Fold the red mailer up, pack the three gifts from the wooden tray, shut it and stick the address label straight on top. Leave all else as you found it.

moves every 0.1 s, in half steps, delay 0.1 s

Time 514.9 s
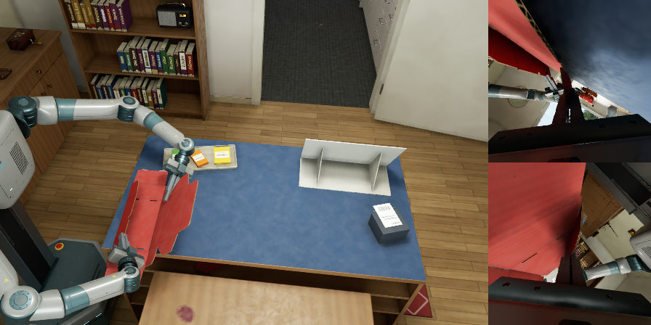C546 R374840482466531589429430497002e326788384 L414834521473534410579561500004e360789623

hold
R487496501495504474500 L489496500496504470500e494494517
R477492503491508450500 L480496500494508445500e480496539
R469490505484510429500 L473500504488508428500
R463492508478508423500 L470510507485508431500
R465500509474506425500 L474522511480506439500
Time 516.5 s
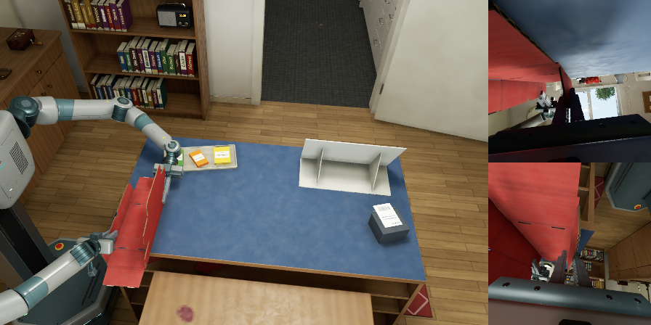C546 R364838483511562578401503511016e308771365 L407839523489528405599504490004e347799636

R477504371538498491500
R482502375540498492500
R480500388537498495500
R468500427527498496500
R454502470
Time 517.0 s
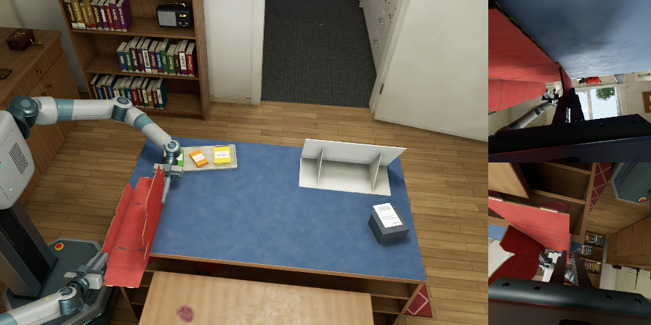C546 R359840457512540591401507510016e282782357 L407839523489528405599504490004e347799636

R458502497
hold
hold
hold
hold
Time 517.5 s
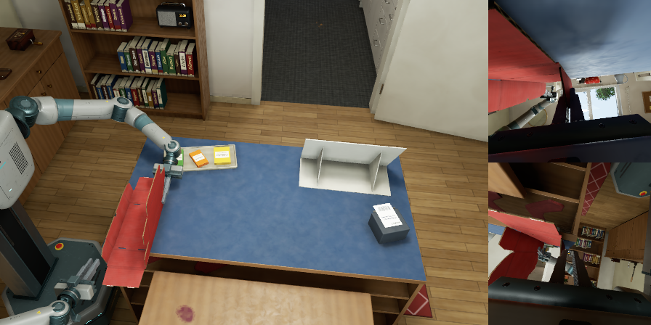C546 R353840453512534593401507510016e275782355 L407839523489528405599504490004e347799636

hold
hold
L497498500500500500500
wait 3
L496502501
L496504501
hold
L499504501
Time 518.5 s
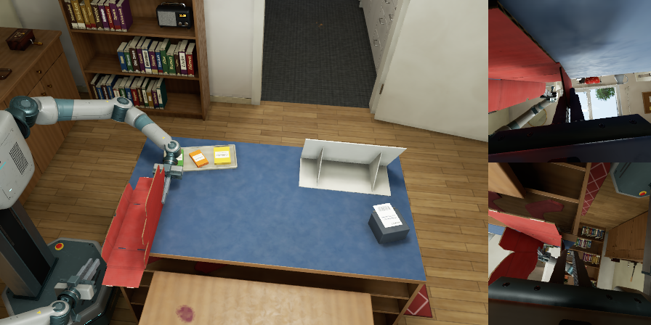C546 R353840453512534593401507510016e276782355 L407839523489528405599505490004e347799636

hold
hold
hold
L494502500500498497500
L492500500500496497500
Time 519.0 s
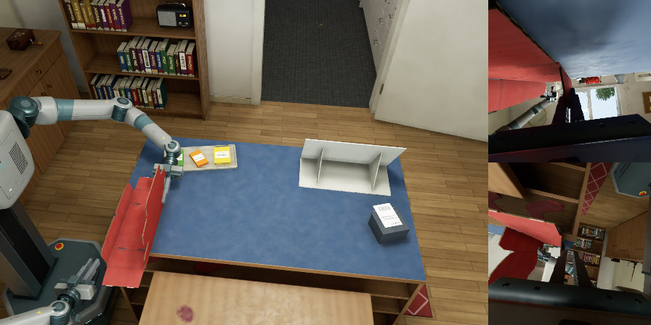C546 R353840453512534593401507510016e276782355 L407839523489528405599505490004e347800636

L489500500500496492500
L489500500499496487500
hold
hold
L499500501500500503500
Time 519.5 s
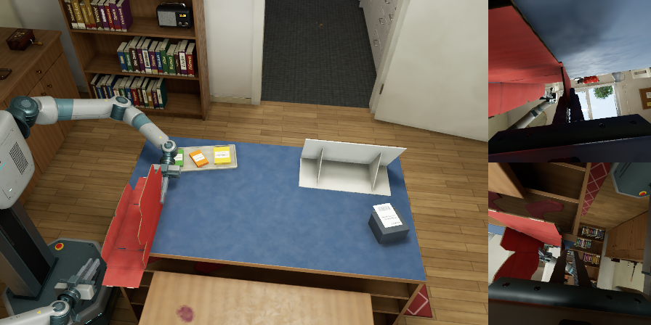C546 R353840453512534593401507510016e276782355 L406839523493528404600499492003e345800638

L501500501500500508500
L501500501500500508500
hold
hold
hold
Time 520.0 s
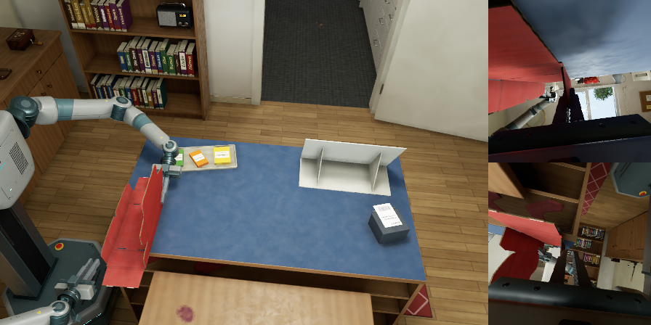C546 R353840453512534593401507510016e276782355 L406839523491528404600504492003e346800638

R502508542497498486500e521512507
R509518575497496475509e538526516
R526512572497494475500e548532520
R541502541500498486525
R546496525500500494500
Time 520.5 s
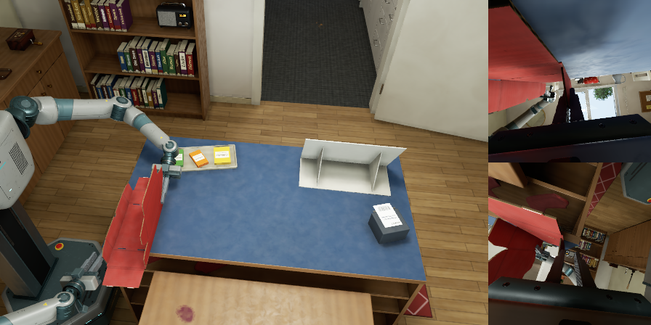C546 R357843463514534593402519508050e282786358 L406839523491528404600504492003e346800638

R541496533499500499510
R533500554
R527502574500500500496
R515504584
R500502583500500500485
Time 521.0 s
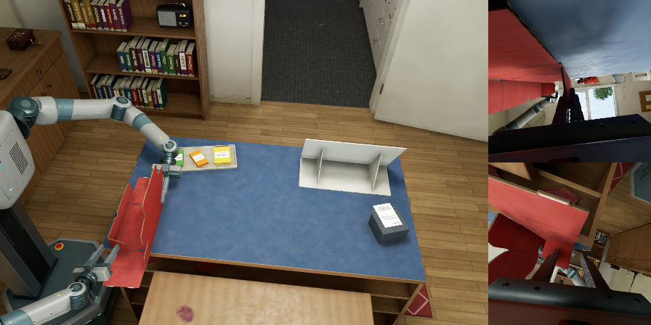C546 R364843474514533593402519508056e292791363 L406839523491528404600504492003e346800638

R489502569
R485502551500500500484e527504513
R490500530e517502509
hold
R499498504
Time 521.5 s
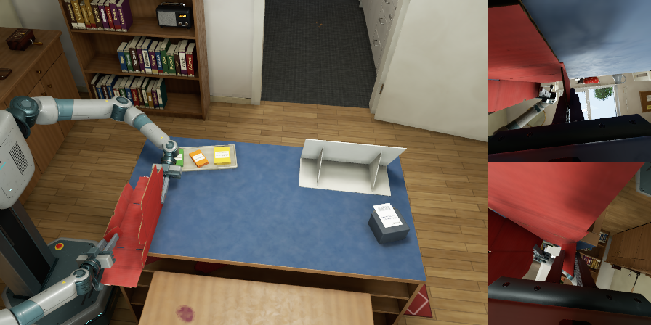C546 R363843484514533593402519508025e296792365 L406839523491528404600504492003e346800638

hold
R500498500499500499490
R500498500499500499490
R499498501500500500493
R499498501500500500493
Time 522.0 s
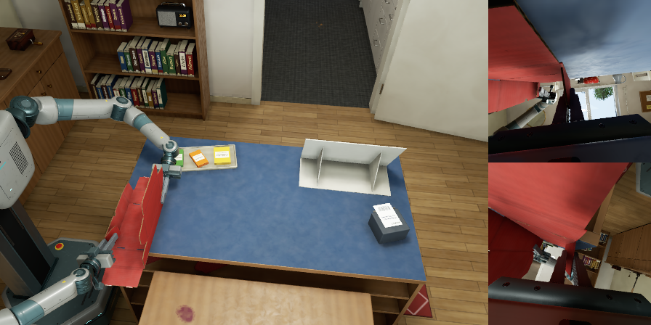C546 R363843484514534593402519508015e297792365 L406839523491528404600504492003e346800638

R499498501500500500493
hold
hold
hold
R497500503500498500510
hold
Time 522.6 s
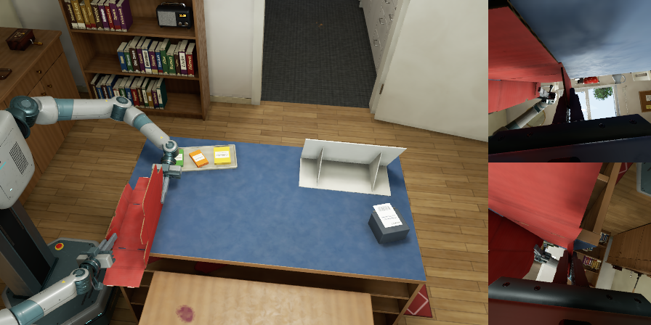C546 R363843484515533593402519509008e296792365 L406839523491528404600504492003e346800638

hold
hold
R500498497500500500522
R504496484
R509494466
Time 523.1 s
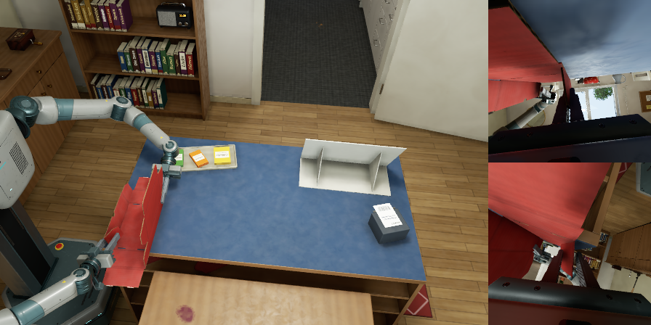C546 R363843484514533593402519508040e297792365 L406839523491528404600504492003e346800638

R506492435
R501488409
R496484392
R499480387
R518484393499500504500e479474484
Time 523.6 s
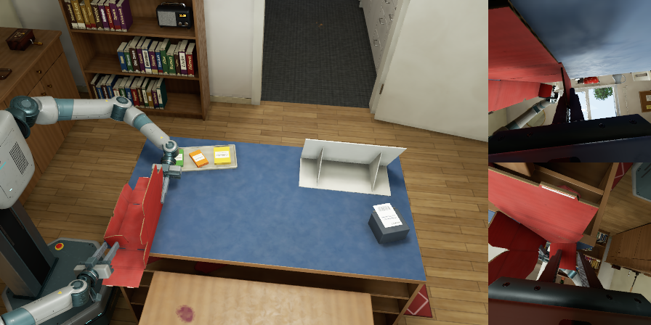C546 R364842470514533593402519508040e289789361 L406839523491528404600504492003e346800638

R544492402500500508488e510484499
R570496420501500513500e545496515
R591498439501500516476
R602498462501500516500
R611498479501500516500
